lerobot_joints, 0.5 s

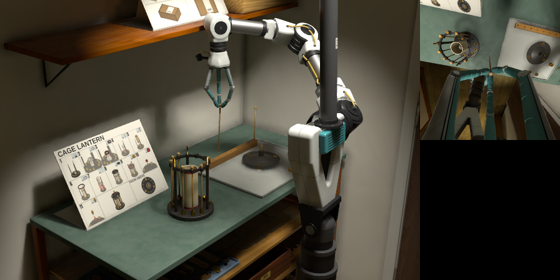R joints 133 32 -103 87 -58 101 -14, 485 -82 378, -3 -1 -100, -36 -93 2, 6, tips 0 -7 199, 9 6 199, -9 6 199. Torso joints 298. Base. Camera -777 1592 1108, 57 -73 -38, -79 -61 0
{"j1.pos": 132.8, "j2.pos": 32.1, "j3.pos": -102.9, "j4.pos": 87.4, "j5.pos": -57.5, "j6.pos": 101.0, "j7.pos": -14.3, "grip.pos": 4, "thumb_x.pos": 0.0, "thumb_y.pos": -7.0, "thumb_z.pos": 198.7, "index_x.pos": 9.2, "index_y.pos": 5.5, "index_z.pos": 199.1, "middle_x.pos": -9.0, "middle_y.pos": 5.9, "middle_z.pos": 199.4, "t1.pos": 298.0, "forward.pos": 0.0, "left.pos": 0.0, "turn_left.pos": 0.0}

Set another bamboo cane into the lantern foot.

{"j1.pos": 134.0, "j2.pos": 19.1, "j3.pos": -101.1, "j4.pos": 78.1, "j5.pos": -53.1, "j6.pos": 101.3, "j7.pos": -10.0, "grip.pos": 2, "thumb_x.pos": 0.0, "thumb_y.pos": 4.1, "thumb_z.pos": 194.7, "index_x.pos": -8.5, "index_y.pos": -4.4, "index_z.pos": 191.6, "middle_x.pos": 9.6, "middle_y.pos": -3.3, "middle_z.pos": 191.4, "t1.pos": 298.3, "forward.pos": 0.0, "left.pos": -0.2, "turn_left.pos": 0.0}
